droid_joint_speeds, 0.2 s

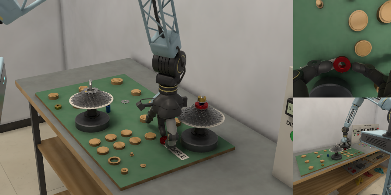R joints -3 54 18 107 -35 25 -44, 654 182 25, -1 1 -100, 1 100 1, 45, tips 0 -35 158, 30 124 157, 0 33 160, -30 124 157. Torso joints 602. Camera 300 -976 740, 22 88 -42, 97 -24 1

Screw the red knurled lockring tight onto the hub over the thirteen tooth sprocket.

[0.00, 0.00, 0.00, 0.00, 0.00, 0.00, 0.00, 0.77, 0.000, 0.026, 0.000, 0.000, 0.000, 0.000, 0.000, -0.028, 0.000, 0.000, 0.000, 0.000, 0.000]
